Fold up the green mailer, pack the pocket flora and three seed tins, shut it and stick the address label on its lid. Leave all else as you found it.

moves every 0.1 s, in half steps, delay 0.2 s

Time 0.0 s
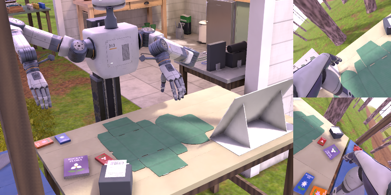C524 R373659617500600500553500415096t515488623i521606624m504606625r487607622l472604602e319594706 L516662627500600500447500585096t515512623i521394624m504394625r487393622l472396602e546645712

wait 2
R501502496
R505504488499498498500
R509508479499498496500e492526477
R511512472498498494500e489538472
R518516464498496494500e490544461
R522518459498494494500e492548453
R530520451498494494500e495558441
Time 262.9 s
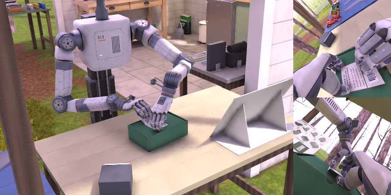C524 R490695637563557447543418463020t514529623i521564625m504565625r488562621l472565609e371700697 L502697619502600502561497579055t515488625i521418625m504419624r488417622l473415609e540655714

R498498501
R498494501t501493501 Lm500490503
R498494501t501494501
Li499499500m499489503
Rt501498501
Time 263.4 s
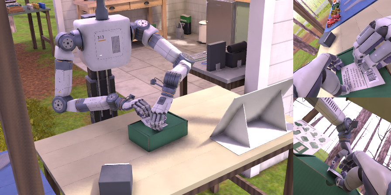C524 R489694637563557447543418463026t515525624i521566625m504566625r488567622l472569609e371699696 L502697619502600502561497579056t515488625i521416625m505419625r488417622l473415609e540655714

R499502502t501500501
R492500510503500503500t501501501 Li500500501m499488503
R486498516506500507500t501502500e474490478
R474492505506500507500t500504500 Li500501500
R465486484505500505500t499504499 Lm499488503
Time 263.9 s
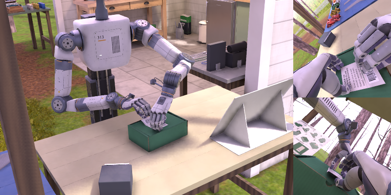C524 R489693638562557447544418463029t516522625i521566625m504566625r488567622l472569609e369699696 L502697619502600502561497579056t515488625i521416625m504419625r488417622l473415609e540655714

R458484459 Li500502500
R460484440 L502524501m499487503
R467494430
R476506432 Lm499486503
R487520450
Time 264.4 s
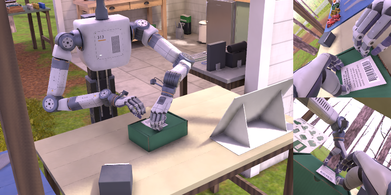C524 R480689634560561449546421460024t515527624i521566625m504566625r488567622l472569609e360694686 L502697620502600502561497579056t515488625i520417626m504419625r488417622l473415609e540655714

R496528470 Li501501500
R502534485 Li501502499
R504534493e507508517 L499524504m500485502
R503524495e503504510 L488524518
Re501502504 L475524531i500499500
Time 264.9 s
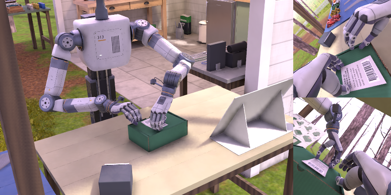C524 R476693623561561449546421460024t515527624i521566625m504566625r488567622l472569609e358693684 L502697620502600502561497579056t515488625i521417626m504419625r488417622l473415609e540655714

L466522542
Rt499493502 L467522546m502494503
Rt499492502 L465522547m503499502
Rt499491502 L465520547m503504502
Rt499490502 L467520546m504508502
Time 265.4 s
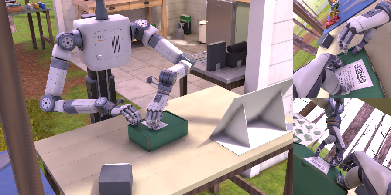C524 R476696623561561449546421460019t516533623i521566625m504566625r488567622l472569609e358693685 L498697625503600501560498580062t515488625i521418625m502406626r488417622l473415609e542657718

Rt499489502 L472520543m504511501
Rt499488503 L481518530m504512501
Rt498487503 L492518517m504513500
Rt498486502i501503501 Lm504514499
Ri501504502 Lm503513499
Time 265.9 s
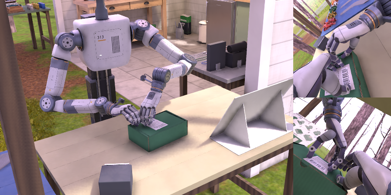C524 R476695623561561449546421460019t516532623i521564625m504566625r488567622l472569609e358693685 L490697635502600501560498580062t515489624i521418625m502406627r488417622l473415609e544659723

Rt497484502i501506502 L500514506m502512499
L502500514m502513499
Rt496483502i501507501 L505486526509502496500m502514498
Rt496482502i501507501 L509484541509502496500m501511498
Rt497482501i500501500 L515490548509502494500m499497500
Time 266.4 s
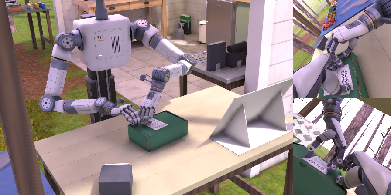C524 R476695623561561449546421460019t517531624i521563625m504566625r488567622l472569609e358693685 L490697636502600503560496580057t515489625i521418625m505417626r488417622l473415609e545659723

Rt497482501i499498499 L512510538m498492501
Rt497482501i499497499 L509522518
Rt497482502 L509524496504500499500m499496500
Rt497482502 L517518479
Rt497481502 L528514466m499497501
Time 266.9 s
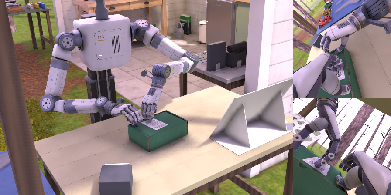C524 R477695623561561449546421460023t515529624i521567625m504566625r488567622l472569609e358693685 L492696646506600507561491579055t515488625i521418625m504419625r488417622l473415609e548658729

L538512457e498488484
L540512454i498497501m500496502
Rt498481501 L542512454i497495501m500495502
Rt499480501 L542512454i497493501m500495502
L544514455i497492500
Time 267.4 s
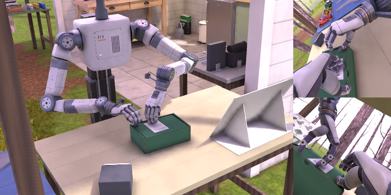C524 R477695623561560449546420460023t514529624i521567625m504566625r488567622l472569609e359693685 L496697640506600508562490578053t515488625i523422625m504420624r488417622l473415609e547656725

L539516459i497494500
L535516462
L524516473
Rt499480501 Lm499497502
Li499497500
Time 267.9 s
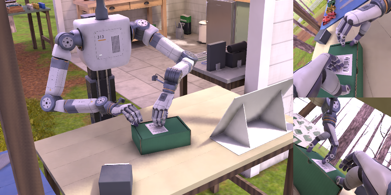C524 R477695623561561449546420460024t515528624i521567625m504566625r488567622l472569609e359693685 L505697629505600507561491578056t515488625i520417626m505418625r488417622l473415609e545654720

Li499498500
R497510497t499473500i500506500m500506500r500506500l500506500 L508512498t500507500i500492499m498490501r500493500l500494500
R497482497t499459497i500518500m500518500r500518500l500518500 L508488498i500490499m498487501l500495500
R496454493503498503500t499451493i500521500m500518500r500517501l499521499 L509458502502496499500i501490499m498487501
R491438480505490511500t499456492m500516500r500514500l500515499 L518436514498486501500i501499500m499493500l500498500
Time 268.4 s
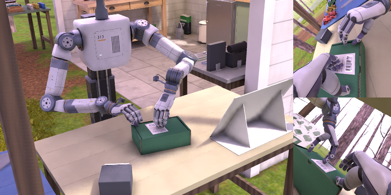C524 R477694623561561449546420460026t515527624i521568625m504568625r488568622l472570609e359693684 L507696628505600507561491579059t515490625i519415625m504417625r488416622l472413609e545654719

R481440468509480520500t501472493r500508499l501506499 L534436535494474502500i501503501m501503499
R477446459513476526500t500488496i500502500r500505499 L546446548492468502500i501504501m501505499
R476458457515476527500t499509503 L549462553492466502500m501505499
R478464456515476527500t498521506 L549468551490464503500
R476464455513476527500t498521505 L549472551491464504500
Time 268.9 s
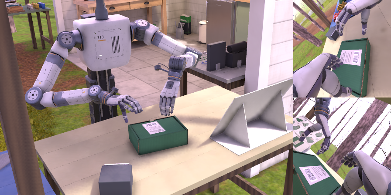C524 R473680617557572461561431462096t517477618i521589625m504589626r487590621l473592608e350674659 L514683635504600504546494589071t515495624i521410626m503409625r488411622l473410609e552650727

R476466457513476526500t500517503 L546470550491466504500e531482572
R477468460514478523500t500510501 L546474548492468502500
R480472464513482519500e502386467 L546472548492468502500
R483472467511484518500e508408477 L548472549492468502500
R491482482507488511500e507444488 L543474545492470502500
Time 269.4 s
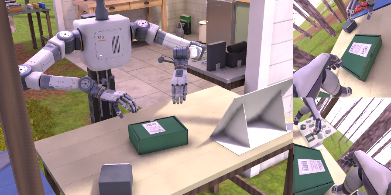C524 R468674608547586479580449468072t515502625i521589625m504590626r487590621l473592608e345638640 L525676646501600497520502598070t515495624i521410626m504411625r488411622l473410609e560647746

R498490492e505474495 L535478538495474503500
Re505490497 L521486524497484503500
hold
hold
hold
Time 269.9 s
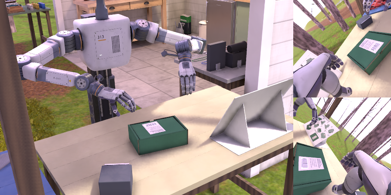C524 R465670603541590487586457473070t515504625i521589625m504590626r487590621l473592608e346625637 L535670657500600491496509600070t515495624i521410626m504411625r488411622l473410609e564642760

L500500500
hold
hold
hold
hold
R527516507503494510500t500507500i500491500m500492500r500491500l500492501
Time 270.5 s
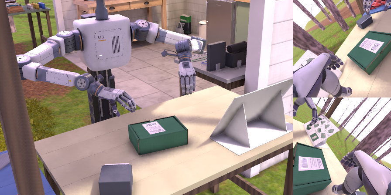C524 R465670604541590487586457473070t515504625i521589625m504590626r487590621l473592608e346625637 L535669656500600491496509600070t515495624i521410626m504411625r488411622l473410609e564642760

R555530514503488520500t500511500i500488500m500488500r500488500l500488501
R583542517505482528500t500510500i500488500m500488500r500488500l500489500
R591546517504478530500t500508500i500495500m500494500r500495500l500497500
R596550520504476532500t500502500i500497500m500497500r500497500l500498500
R592550521504478532500t500503500
